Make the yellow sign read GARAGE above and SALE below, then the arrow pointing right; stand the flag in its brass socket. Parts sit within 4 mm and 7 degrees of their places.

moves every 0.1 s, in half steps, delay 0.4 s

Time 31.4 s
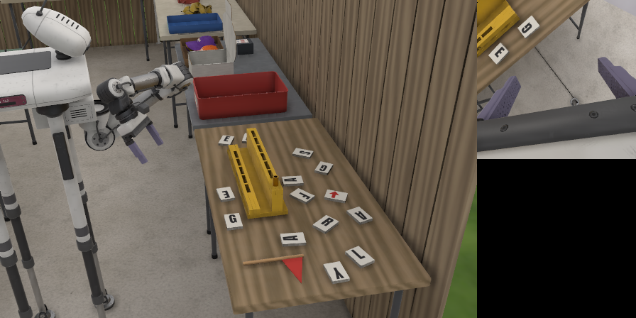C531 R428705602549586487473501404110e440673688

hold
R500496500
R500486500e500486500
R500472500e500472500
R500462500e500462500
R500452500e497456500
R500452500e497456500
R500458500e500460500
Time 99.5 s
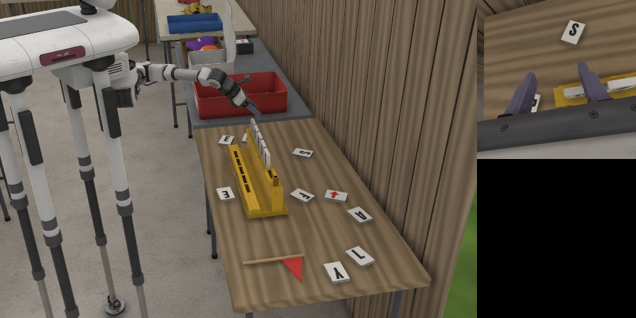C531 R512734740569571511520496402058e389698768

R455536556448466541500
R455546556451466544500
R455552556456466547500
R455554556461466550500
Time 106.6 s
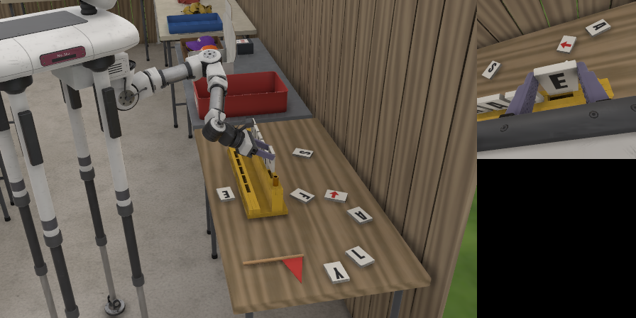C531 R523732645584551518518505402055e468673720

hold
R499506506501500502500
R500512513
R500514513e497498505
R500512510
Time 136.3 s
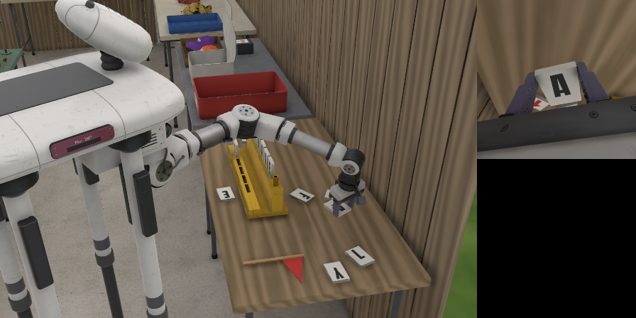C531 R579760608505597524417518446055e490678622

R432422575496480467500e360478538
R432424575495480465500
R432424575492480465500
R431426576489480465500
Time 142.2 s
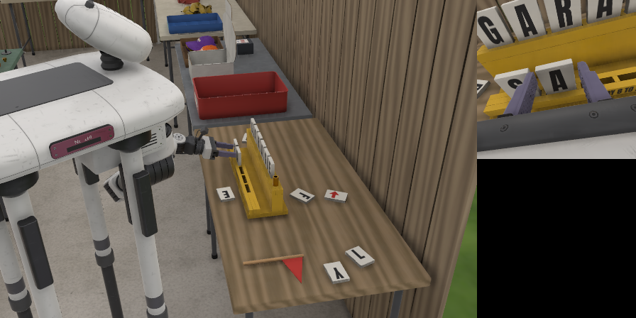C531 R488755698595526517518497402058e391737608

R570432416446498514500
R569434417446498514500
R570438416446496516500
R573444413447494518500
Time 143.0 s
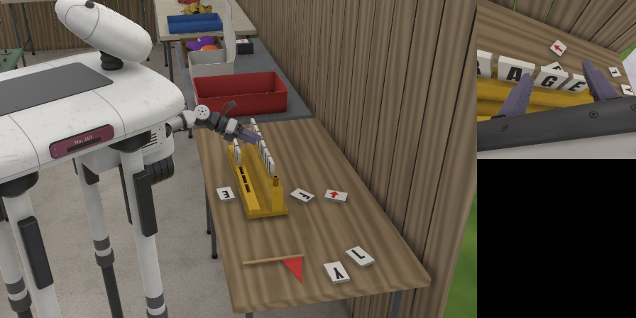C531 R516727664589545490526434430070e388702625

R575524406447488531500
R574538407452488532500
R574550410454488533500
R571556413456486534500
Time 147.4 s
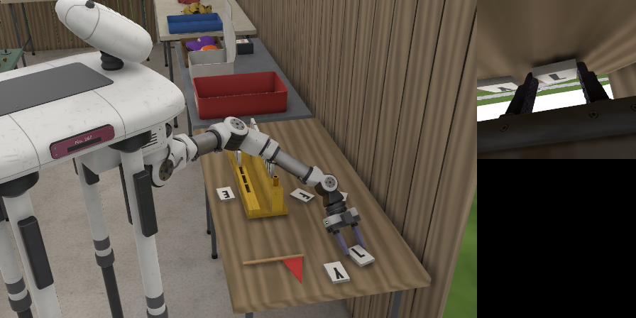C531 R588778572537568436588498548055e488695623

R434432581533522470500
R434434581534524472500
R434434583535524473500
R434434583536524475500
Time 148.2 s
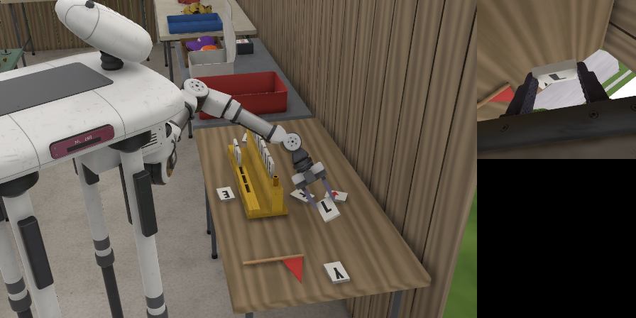C531 R562750603549576457586449508055e452667638

R433436582539526481500
R433436582540524482500
R433438585541524484500
R431442586543526485500
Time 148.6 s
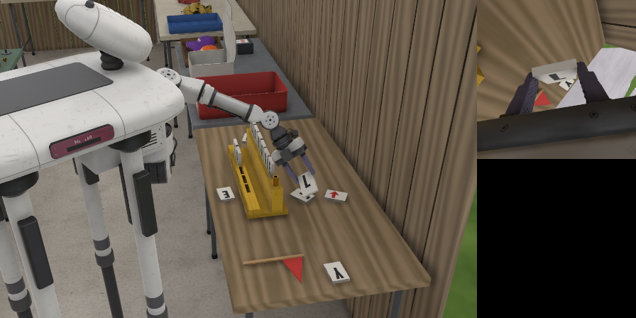C531 R547736621554578470575439476055e431659637

R429452587545528489500
R426464590546528490500
R425486594548528492500
R425510594548528492500
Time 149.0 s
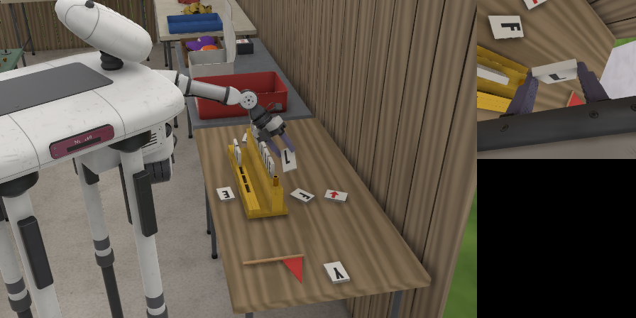C531 R532722639559579484560443444055e411656633

R433546585543526495500
R440576575540522498500
R444594567536520499500
R447594562533518499500
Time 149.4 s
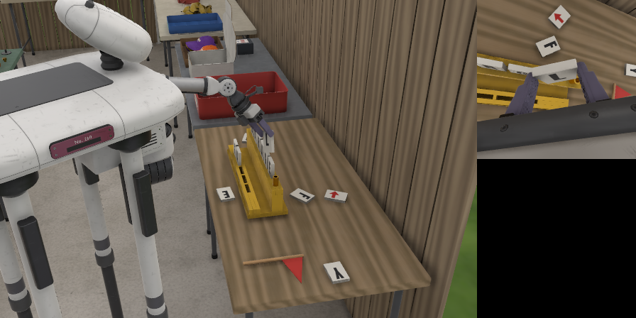C531 R516719659563578499542465416055e396662628

R454588557531516500500
R460578549527512501500
R468564540520508502500
R477552532514506501500
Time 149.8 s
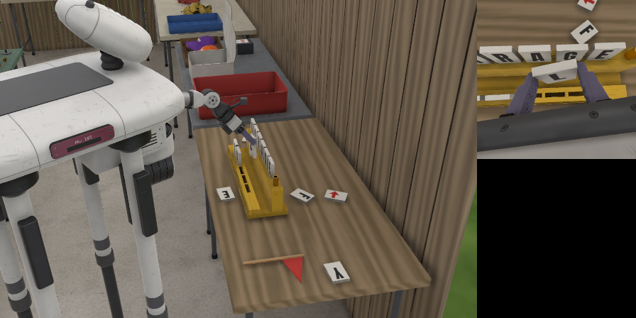C531 R503737674564576510527489404055e388676627

R487538521507504502500
R495526512
R498512507
hold
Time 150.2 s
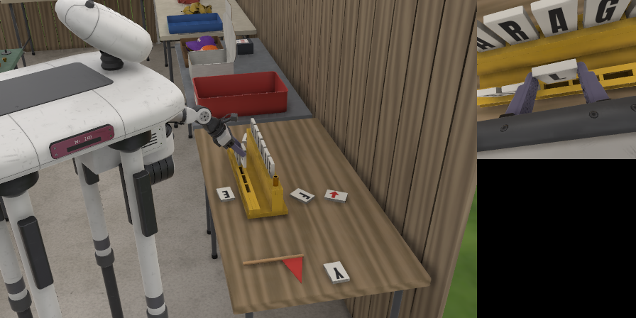C531 R496751683565574517520505402055e385686625

hold
hold
R498508501502502499500
R497516503500502497500
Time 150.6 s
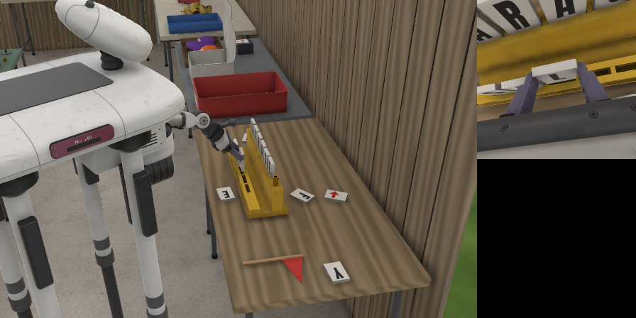C531 R495755684564575517519506402055e386689626

R498516501
R500512500
R502512499
R500512497
R499508498
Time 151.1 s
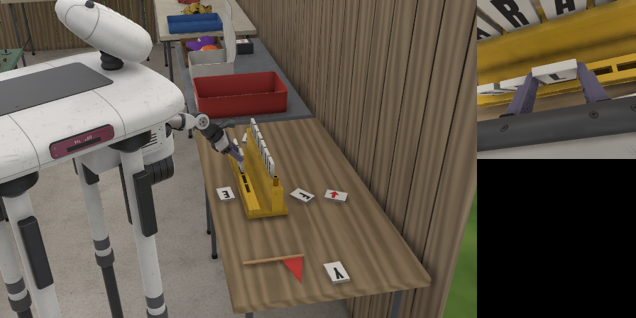C531 R495756685565574517519506402055e385691625

hold
hold
hold
R501508502497500500500
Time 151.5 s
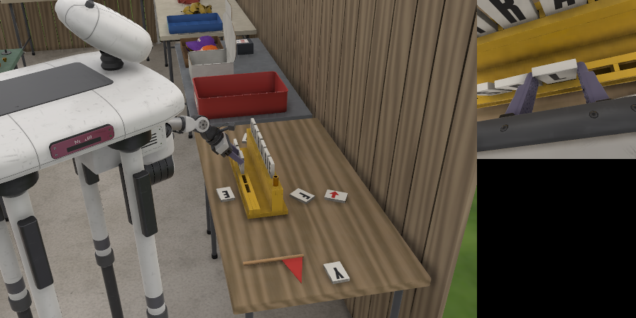C531 R495759685565574517519506402055e386692625

R500516503494500499500
R500518503493500498500
R500514503496500498510
R500508500497500500503
R500502500
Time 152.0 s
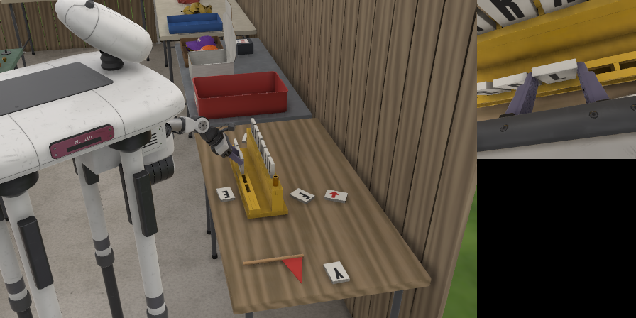C531 R495760685566574516519505402055e386694625

hold
hold
hold
hold
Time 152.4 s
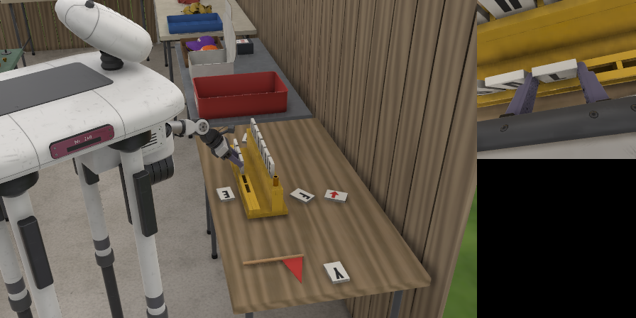C531 R495763685566574514519502402061e387696625

hold
hold
hold
hold
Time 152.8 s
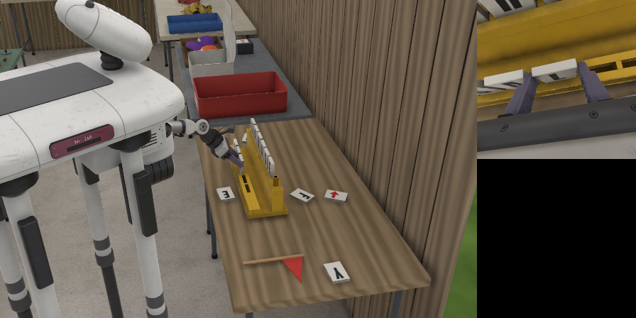C531 R495763685566574514519502402058e387696625

hold
R486484496
R472470492505502503500
R468470477521510513500
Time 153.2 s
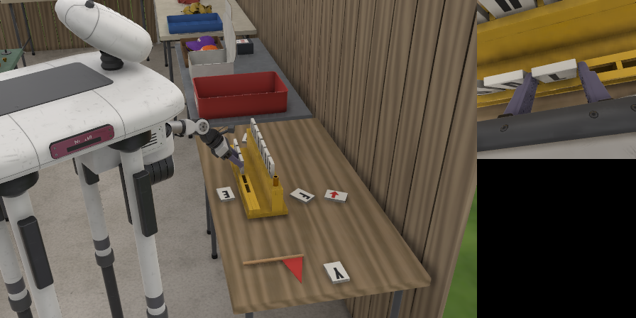C531 R495763685566574514519502402058e387696625

R474480462540520526512
R482494450552530540500e500396500
R490506444557536549500e525414511
R494512440556540558500e535438517
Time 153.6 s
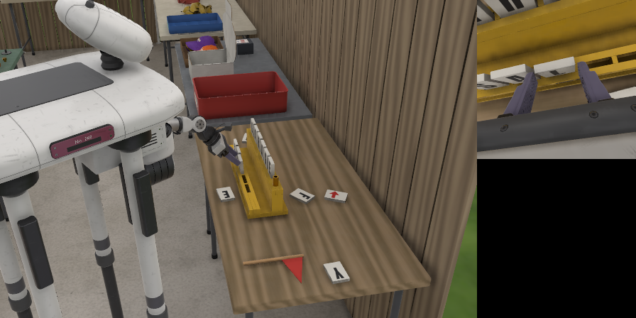C531 R491759684565575516517505402058e384694624

R494510443553540560500e552452525
R494510443547540563500
R493512441542540566500
R494514440536540571500
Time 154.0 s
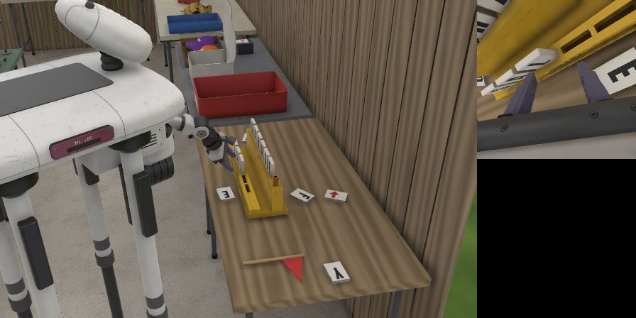C531 R488759672545583533487543411065e384675624

R494514440530538574500e624480540
R494514443522534570500e616506533
R493516448515528565500e615512526
R494516458510522556500
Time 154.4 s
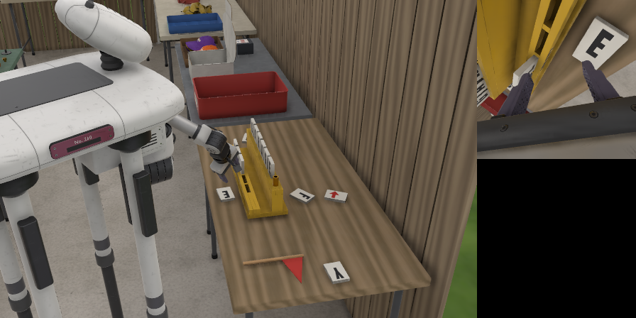C531 R486761659517584552439551439070e398665630

R496516467507518546500
R496516480503512532500
R497516490501506520500
R496512495
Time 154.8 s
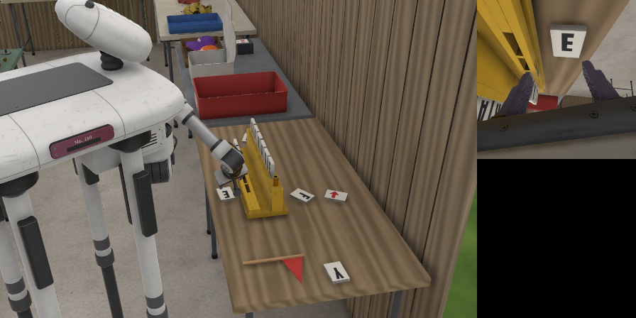C531 R485765647489576564407516466070e428663638

hold
R500500500500500500500
hold
hold
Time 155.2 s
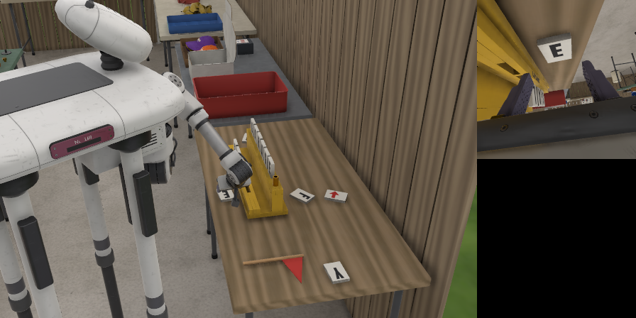C531 R484768644481572567404500472070e438665639

hold
R500502500
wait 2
R503500500
hold
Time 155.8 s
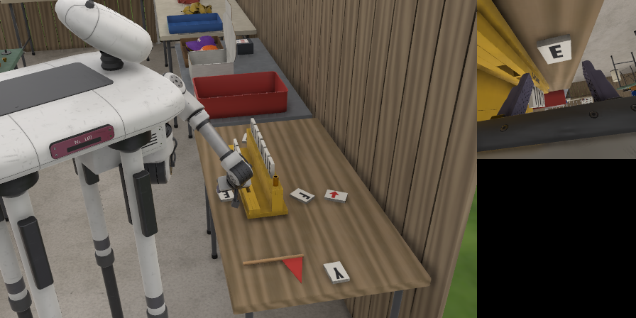C531 R484768644480572567404500472070e438666639

R500500500
R497510505
R493528519500502500500
R490544529
R490550532500502500500
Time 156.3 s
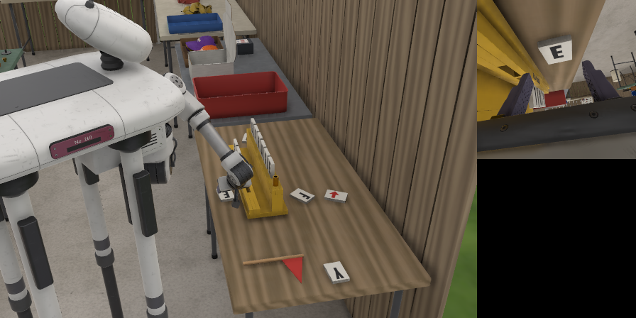C531 R484768644480572567404500472070e438666639

R492546525
R494538515
R496524508
R500510503
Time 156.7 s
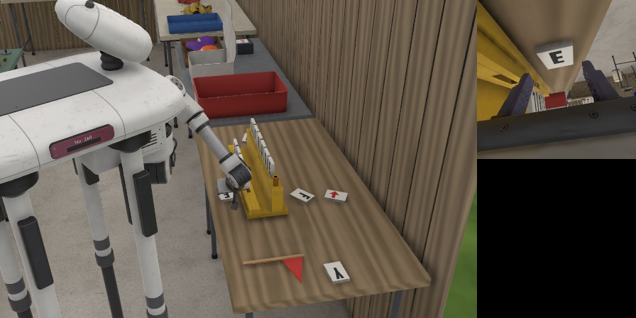C531 R483775648481572567404500473070e438670640

hold
R500500500
R500500500500500500475
hold
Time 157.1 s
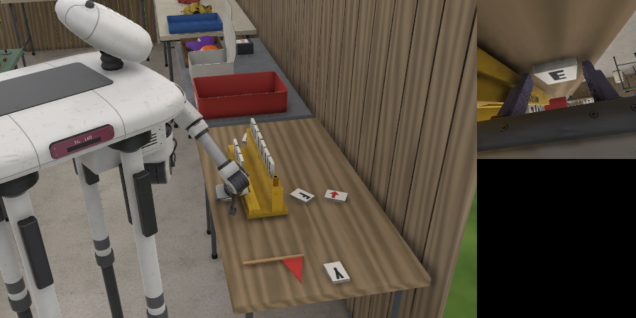C531 R481782651481572567404500473070e438674640

hold
hold
hold
hold
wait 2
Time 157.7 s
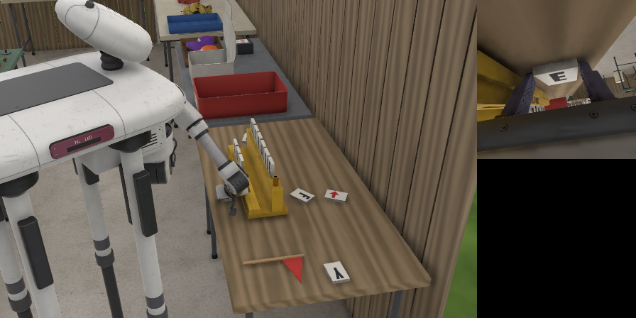C531 R481782651481572567404500473057e438674640

R500478500
R500454500499500498500
R503432503498496488500e457454492
R506422508498490476500e417470491
R513428515494482453500e381486485
R519442520489472434500
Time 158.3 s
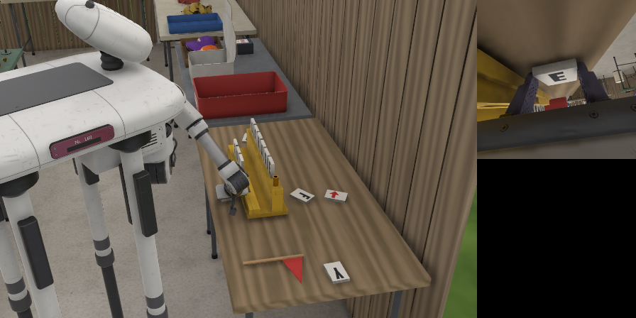C531 R481780651481572567404500473055e437673640

R522450523484468425500
R525452524479466424500
R526454522473464426500
R524454522467464429500
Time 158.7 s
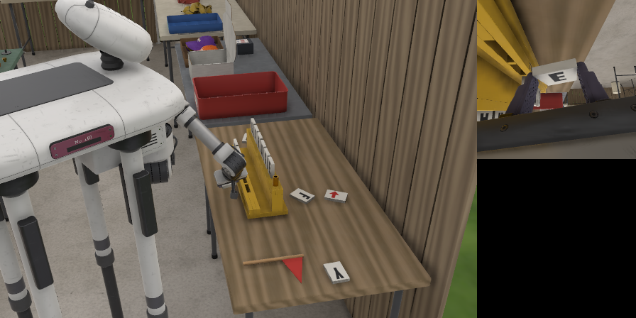C531 R484764653494577563410523463055e414666636

R524456522462464433500
R525456521456464435500
R524464519452466439500
R523474518450468443500
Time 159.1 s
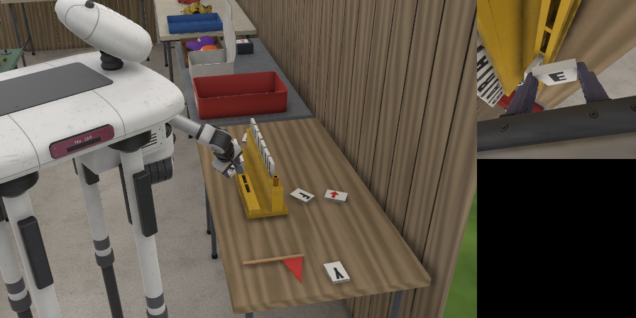C531 R489753658523583551447555436055e390672627

R521500516449470451500
R517526514454476460500
R513542515463482471500
R507546515473488481500
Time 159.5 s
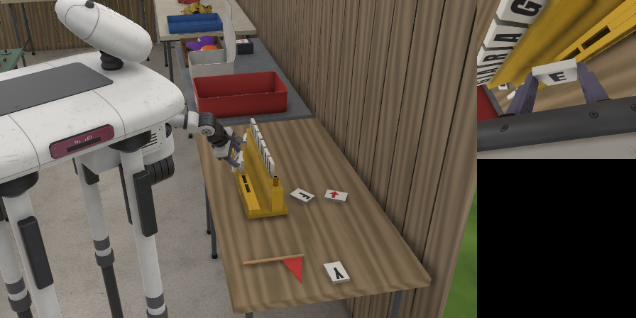C531 R494744662551579534493543410055e378684620

R505540512485494489500
R499528508495498497500
R499514506
R500504500500500500500
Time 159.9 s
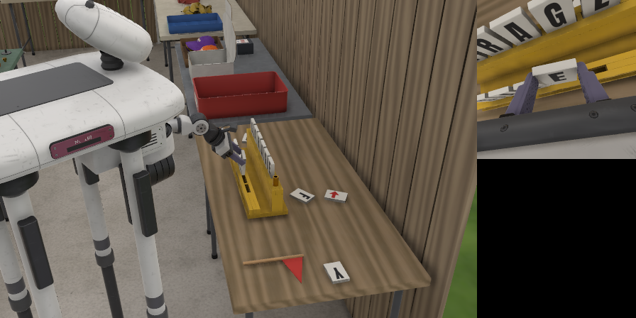C531 R498748666566572521515514402055e377696618

hold
hold
R500508503
R499514506
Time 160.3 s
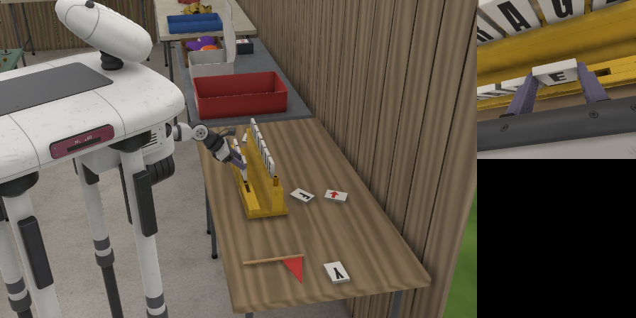C531 R498754668569570518518507402055e378702618

R501514504
R501512502
R500512500
R500512497
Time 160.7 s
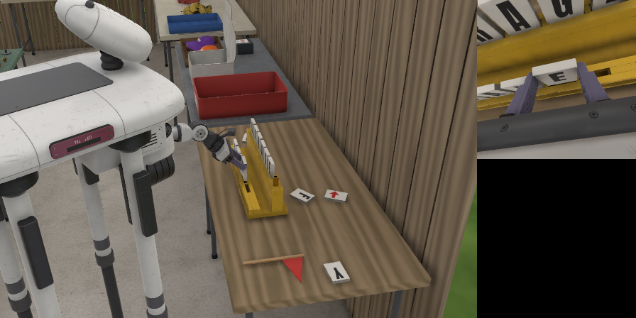C531 R498755668569570518518507402055e378703617

R500508497
hold
R500500500500500500500
hold
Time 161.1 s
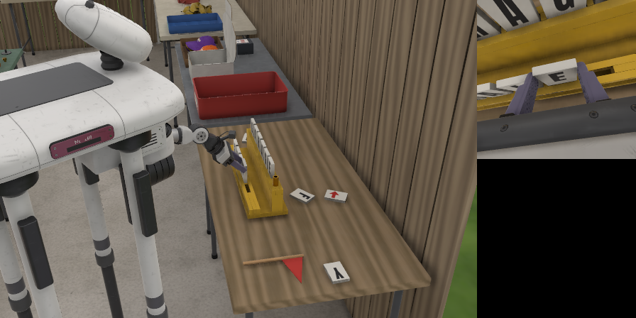C531 R498758668569570518518507402055e379704617

hold
R500508500497500500500
R500516503494500499500
R500518503494500499500
R500514503496500498510
R498508501499500498503
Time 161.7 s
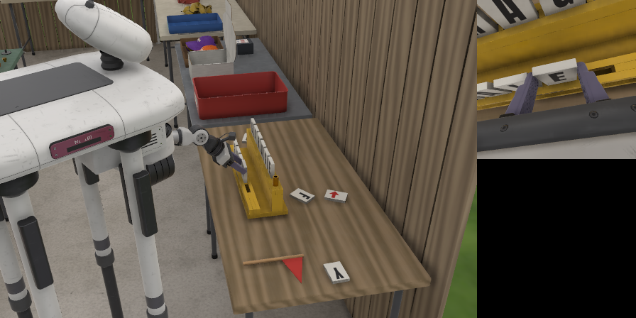C531 R498759668569570518519507402055e379705617

hold
R500502500
hold
hold
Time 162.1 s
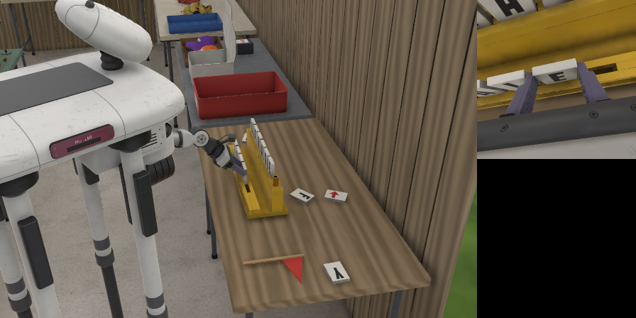C531 R498762669570569516518504402055e379707617

hold
hold
hold
R485484497
